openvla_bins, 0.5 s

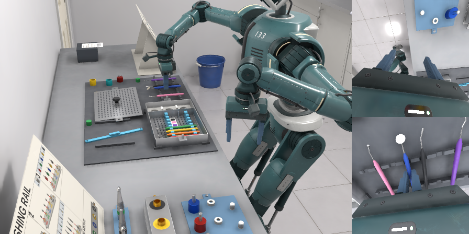R -46 -140 1903, 1 89 46, -18 -45 88, 9. L 196 61 1213, 1 89 46, -98 -7 16, 75. Base. Camera 785, -1 -89 -46

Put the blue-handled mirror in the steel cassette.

137 123 56 128 128 128 14 128 128 128 128 128 128 174 128 128 128
